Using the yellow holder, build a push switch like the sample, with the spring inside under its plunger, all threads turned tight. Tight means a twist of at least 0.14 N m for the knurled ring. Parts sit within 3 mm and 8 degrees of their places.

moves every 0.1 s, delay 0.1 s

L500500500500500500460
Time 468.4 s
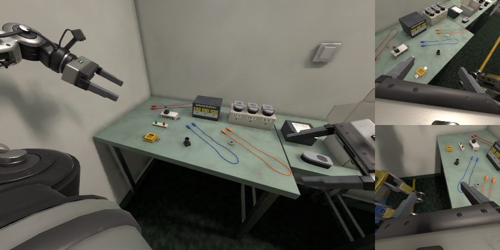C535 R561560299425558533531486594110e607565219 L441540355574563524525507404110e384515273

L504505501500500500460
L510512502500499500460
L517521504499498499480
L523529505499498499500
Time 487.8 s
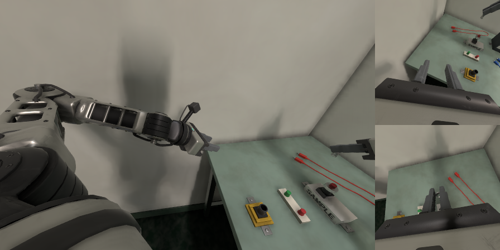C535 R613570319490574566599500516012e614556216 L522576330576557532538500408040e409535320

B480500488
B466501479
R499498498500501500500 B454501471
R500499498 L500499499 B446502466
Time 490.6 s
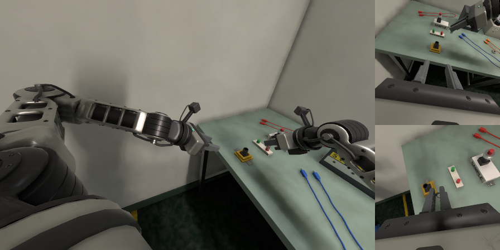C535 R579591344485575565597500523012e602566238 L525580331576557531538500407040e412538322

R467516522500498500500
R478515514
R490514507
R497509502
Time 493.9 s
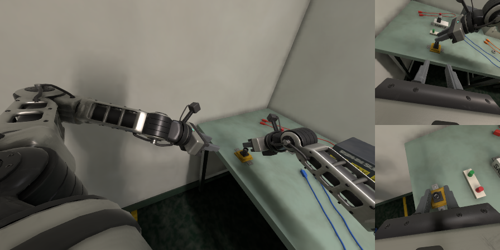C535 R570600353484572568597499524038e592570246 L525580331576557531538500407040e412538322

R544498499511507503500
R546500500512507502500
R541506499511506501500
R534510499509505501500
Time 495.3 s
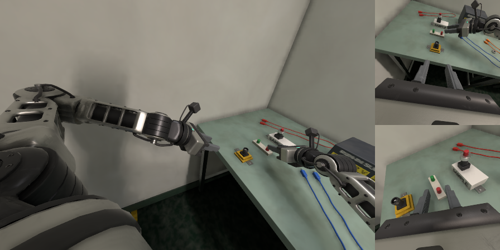C535 R599604352493552585600500508038e599577233 L525580331576557531538500407040e412538322

R500500500
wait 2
R500505504
R500510509
R499512511
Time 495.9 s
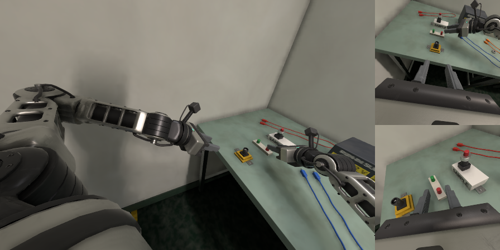C535 R598605353493552585600500508038e598577234 L525580331576557531538500407040e412538322

R499512511
R499510510
R500508508
R500505505
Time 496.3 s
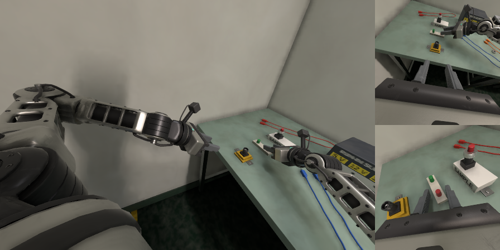C535 R598610358493552585600500508038e594577239 L525580331576557531538500407040e412538322

hold
hold
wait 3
R501500500
hold
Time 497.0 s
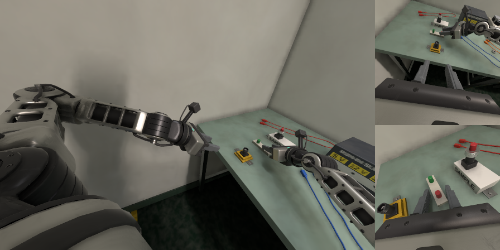C535 R598611359493552585600500508038e593576241 L525580331576557531538500407040e412538322

hold
R500500500
hold
R500500500500500500470
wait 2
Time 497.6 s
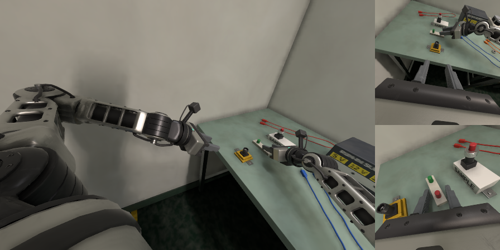C535 R598611359493552585600500508026e593576241 L525580331576557531538500407040e412538322

hold
R500500500
R500493500
R498485499
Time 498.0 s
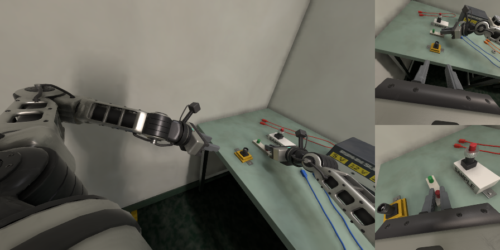C535 R598611359493552585600500508012e593576241 L525580331576557531538500407040e412538322

R490482498500499500500
R481483496500497500500
R471485494500496500500
R463486492500496500500
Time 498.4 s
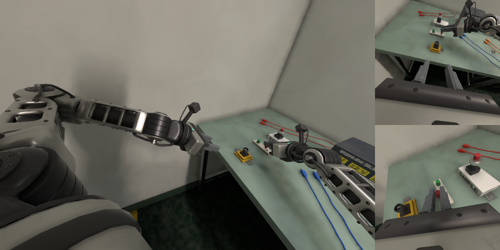C535 R593603358491552585599500510012e595575239 L525580331576557531538500407040e412538322

R458486491500495500500
R458486491500495500500
R462488492500495500500
R468491493500496500500
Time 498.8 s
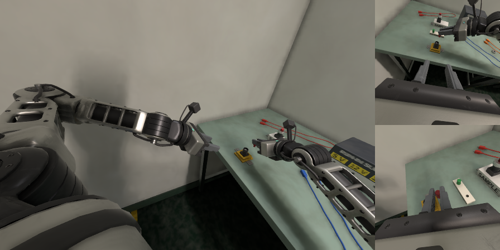C535 R575597354486552584599499517012e595578237 L525580331576557531538500407040e412538322

R480499496
R490506498500499501500
R496506499
hold
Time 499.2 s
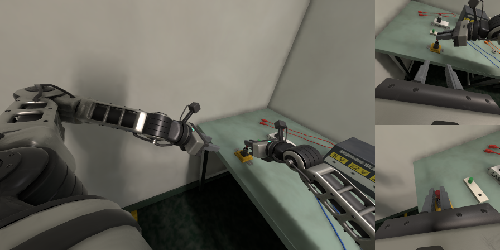C535 R567597352483552584598500520012e593580237 L525580331576557531538500407040e412538322

hold
hold
R500505500
R500509500500500499500
R500509501497500499500
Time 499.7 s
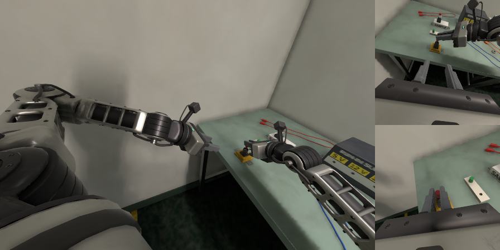C535 R567598352483552584598500520012e593580236 L525580331576557531538500407040e412538322

R500507501493500498500
R500506501490500498500
R500506500490500498500
R500503501494500499500
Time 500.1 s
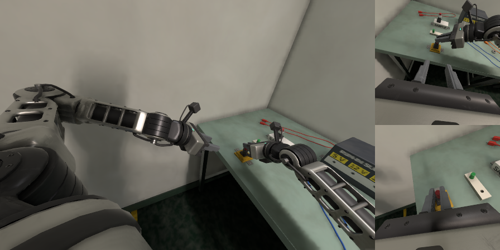C535 R567602352484559579598500520012e592579239 L525580331576557531538500407040e412538322

R500502502
R500501501502500500500
R500501500505500501500
R501501498508500502500
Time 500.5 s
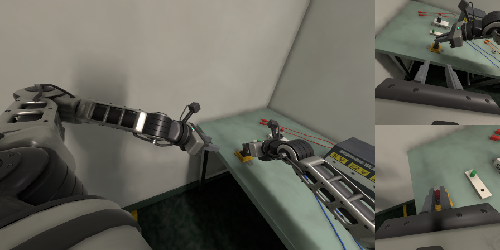C535 R567603353485563576598500520012e592577241 L525580331576557531538500407040e412538322

R501502498510500502500
R500501499507500501500
hold
hold
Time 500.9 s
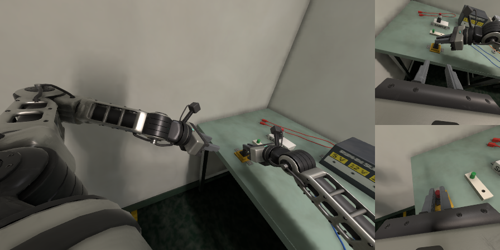C535 R567603352483553583598499520012e592582236 L525580331576557531538500407040e412538322

hold
R500501500500500500517
hold
hold
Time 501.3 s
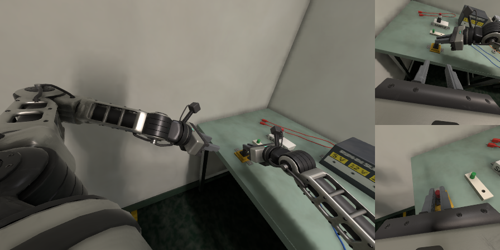C535 R567603352483553583598499520026e592582236 L525580331576557531538500407040e412538322

R500500500
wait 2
R502492497
R506485491500500500524
R514487479499501500500
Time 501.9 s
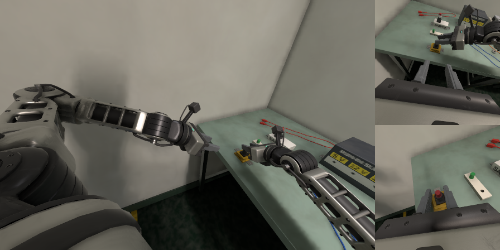C535 R568601351483553583598499520029e593581236 L525580331576557531538500407040e412538322

R521494467499502500500
R525497460500503500500
R527497457499503500500
R528497457499502500500
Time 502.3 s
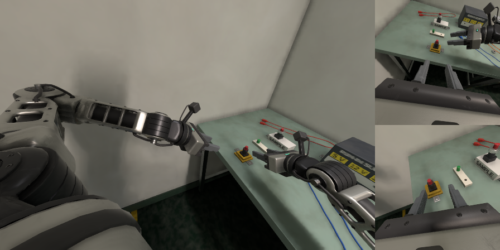C535 R577598336486554583599499517053e600582224 L525580331576557531538500407040e412538322

R528499456499502500500
R528499456499502500500
R528499456499503500500
R528500457
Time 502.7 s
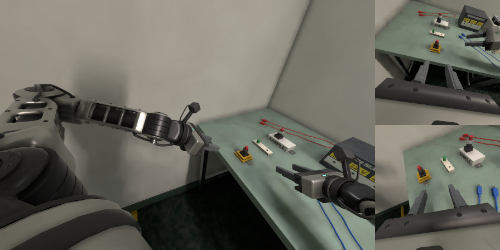C535 R589597317490555583599499513053e608580204 L525580331576557531538500407040e412538322

R528500457500502501500
R529501457499503501500
R528502456499503500500
R528504457499502500500
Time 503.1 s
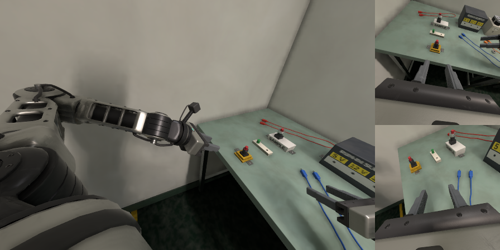C535 R602597298493556583600500509053e612572183 L525580331576557531538500407040e412538322

R528506457499502500500
R528508457499503500500
R526510458
R524511462499502500500
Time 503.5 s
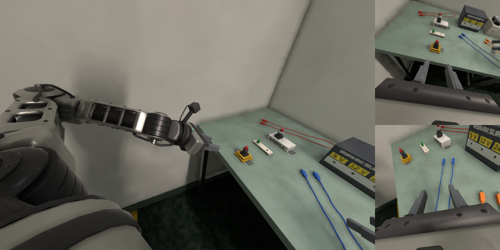C535 R614600279496557582600500505053e612557165 L525580331576557531538500407040e412538322

R523512465499502500500
R521512468500502500500
R518511473500502500500
R516510476
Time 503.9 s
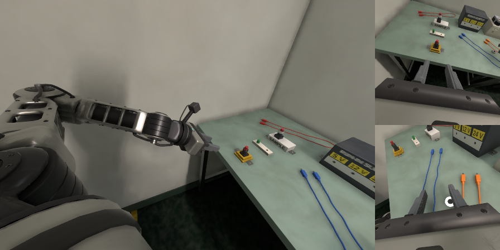C535 R624605264498557582600500502053e609544156 L525580331576557531538500407040e412538322

R513508480499501500500
R511506484
R506504490500501500500
hold
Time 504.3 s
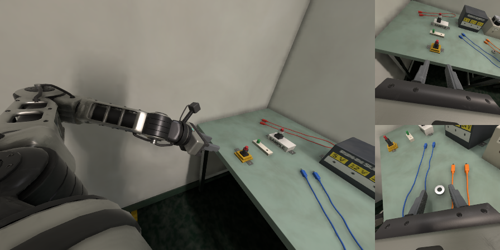C535 R629609256500558582600500500053e609538154 L525580331576557531538500407040e412538322

hold
hold
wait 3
R499500500
hold
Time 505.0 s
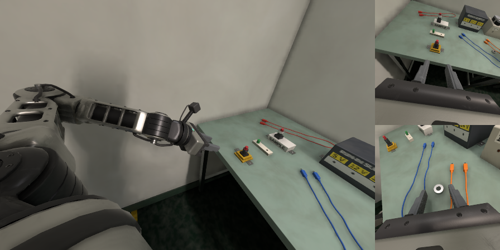C535 R629609256500558582600500500053e608537154 L525580331576557531538500407040e412538322

hold
R500505505500500500493
R500509510
R500512512
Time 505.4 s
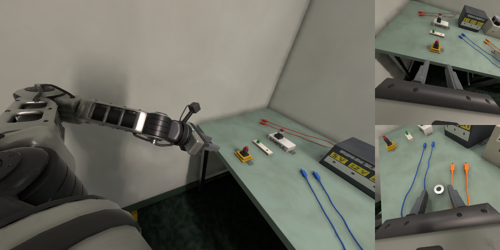C535 R629610257500558582600500500046e609539154 L525580331576557531538500407040e412538322

R501512511
R501510510
R500509508
R500505505
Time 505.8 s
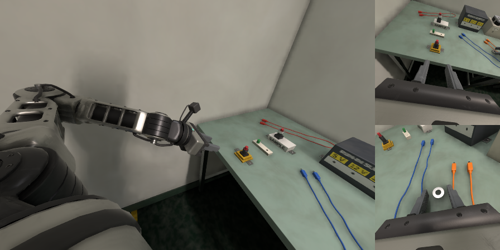C535 R629615262500558582600500500046e609547157 L525580331576557531538500407040e412538322

hold
hold
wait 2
R500500500500499500476
hold
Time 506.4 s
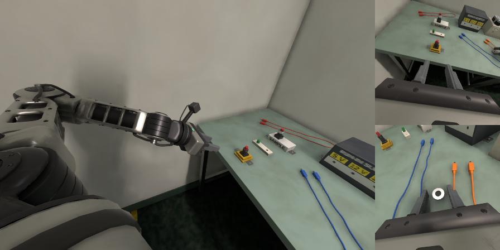C535 R629616263500558582600500500046e610549158 L525580331576557531538500407040e412538322

hold
hold
R499499501
R497492504
R494485509500500499490
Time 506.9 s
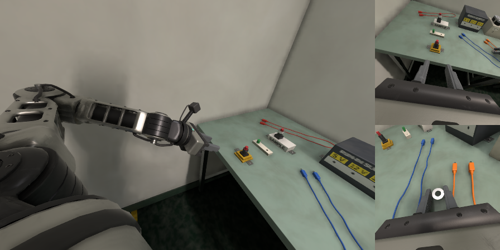C535 R629616263499558582600500501029e610549158 L525580331576557531538500407040e412538322

R486486519500499500500
R479491529
R475493537500498500500
R472492542500498500500
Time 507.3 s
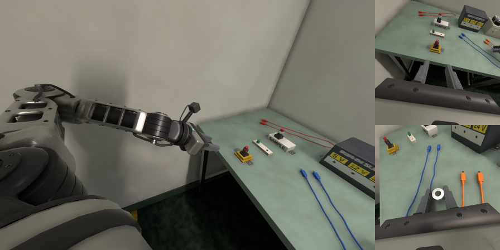C535 R623611271498558582600500502029e611550161 L525580331576557531538500407040e412538322

R471492543500498500500e506526530
R470491544e505526534
R470491544500499500500e502529538
R470491544500498500500
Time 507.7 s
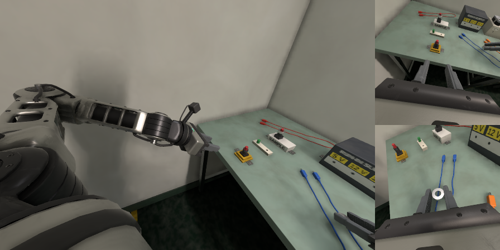C535 R610607289496558582600500505029e614562174 L525580331576557531538500407040e412538322

R470491544500498500500
R470491544500498500500
R470492543500498500500
R470492543500498500500
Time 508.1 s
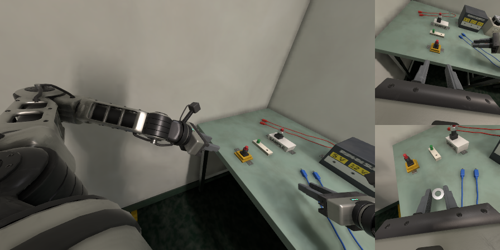C535 R597603309493558581600500508029e612573193 L525580331576557531538500407040e412538322

R470491544501498500500e489508549
R469491544501498500500
R469491544500498500500e486498548
R469492543500498499500e484494548
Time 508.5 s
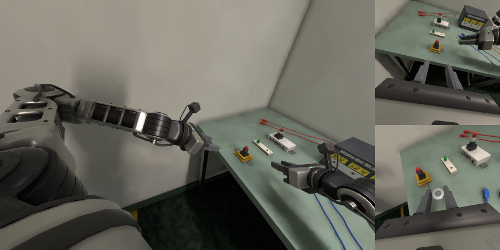C535 R584599328491557581599500511029e607578214 L525580331576557531538500407040e412538322

R472492541500498499500
R474493537500498500500
R480498528
R489506516
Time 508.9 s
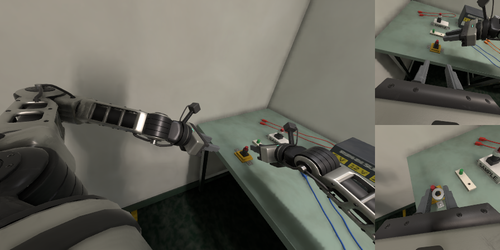C535 R571596346489558581599500514029e599575234 L525580331576557531538500407040e412538322

R496508507
hold
hold
hold
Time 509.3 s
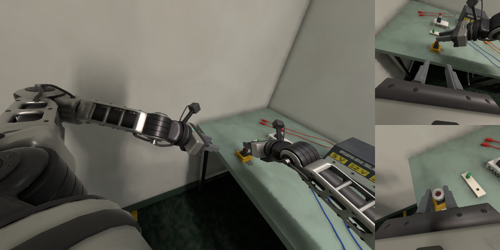C535 R568598351488558581599500515029e596576238 L525580331576557531538500407040e412538322

hold
hold
R501500499
hold
R501500500
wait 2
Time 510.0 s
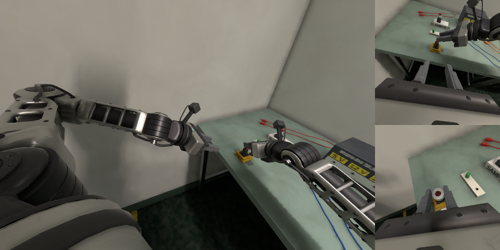C535 R568598351488558581599500514029e596576238 L525580331576557531538500407040e412538322

R498503502
R497506505
R497508504
R498508502
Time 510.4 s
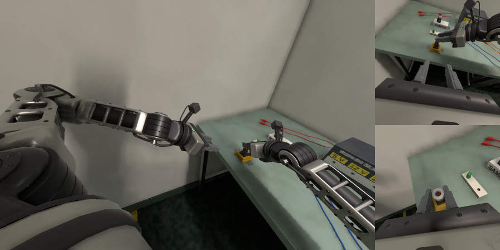C535 R568600352488558581599500514029e595576239 L525580331576557531538500407040e412538322

R499507501
R500505501
R500503500
R500503499
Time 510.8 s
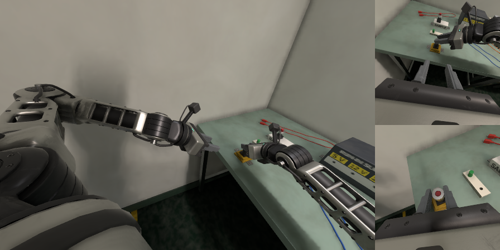C535 R567603352488558581599500514029e594577239 L525580331576557531538500407040e412538322

R500503500
R500503500
hold
hold
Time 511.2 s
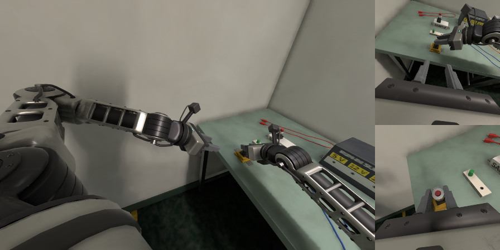C535 R567603352488557581599499515029e594578239 L525580331576557531538500407040e412538322

hold
R500502500500500501513
hold
hold
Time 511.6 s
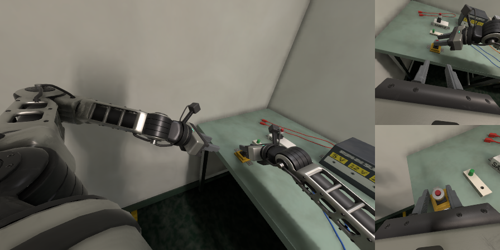C535 R567604352488557581599500515042e594578238 L525580331576557531538500407040e412538322

hold
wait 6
R500491500
R502481498 L501500500500500501503
R511476490500501499500 L505502502499500503500
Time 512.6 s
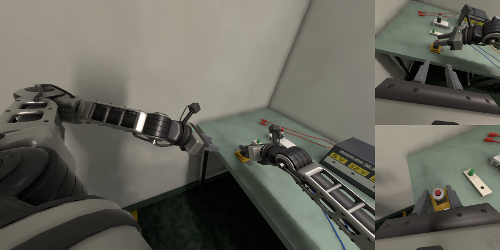C535 R567603352488557581599500515042e594578239 L525580331576557531538500407040e412538322

R521476481500503500500 L511505505497500506500
R528476475500504500500 L518508508496500510500
R530477472499504500500 L523510510495500513500
R531477471500504500500 L525511512494500515500
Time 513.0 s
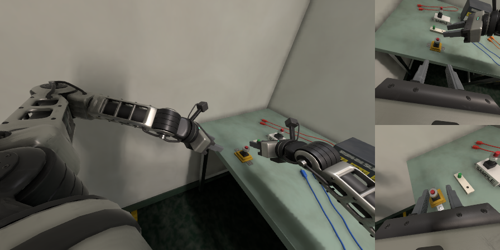C535 R575592345491557582599500511042e601575232 L530582333571565529538500407043e420538328

R532477471500505500500 L526511512493500516500
R532477471500505500500 L527511512493500516500
R532476471500504500500e519485472 L527511512494500516500
R532477471500504500500e517483471 L527510512494500516500e552489507
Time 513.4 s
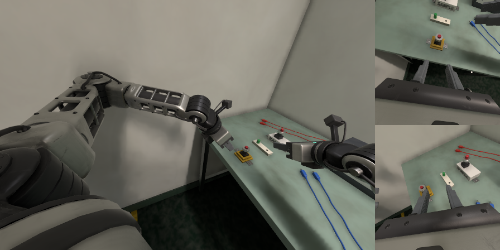C535 R589582332497557582600500504042e610571220 L541587339553582521538499407043e441534337

R530478471500505500500 L526510511493500516500
R527479474500504500500 L526510512494500516500
R524483478499503500500 L526511512494500516500
R519487484499502500500 L526510512494500516500
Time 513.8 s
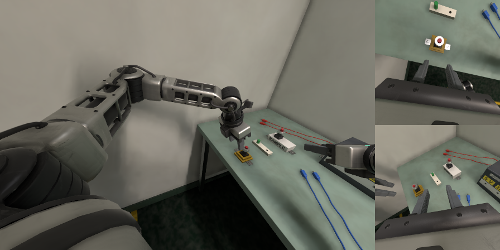C535 R602572320502557582600500497042e616564208 L553592344532594512537499407043e464531339

R512491489500502500500 L525509512494500516500
R506496494 L523508512495499515500
L520507510496499512500
L513510507498500508500
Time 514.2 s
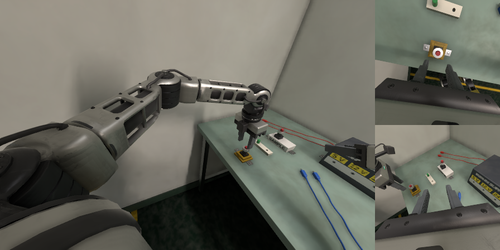C535 R608568314505557582600500494042e618561203 L564596348508600502537499407043e489533333

L507511505500500504500
L502507503
hold
L500500501
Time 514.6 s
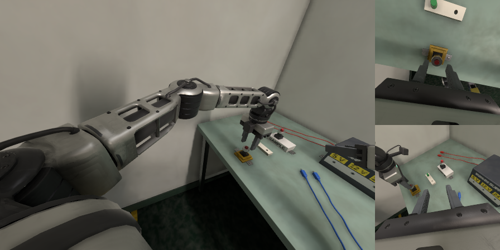C535 R608568314505558582600500494042e618561203 L568600350500600500537500407043e500536327

L500500501500500500500
hold
hold
L500507500
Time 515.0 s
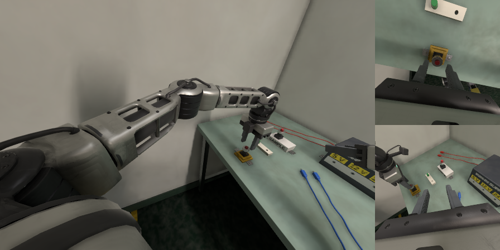C535 R608568314505557582600500494042e618561203 L567600350500600500537500407043e500536328

L501515500
L501517500
L501514501500496500500
L500508501500476500500
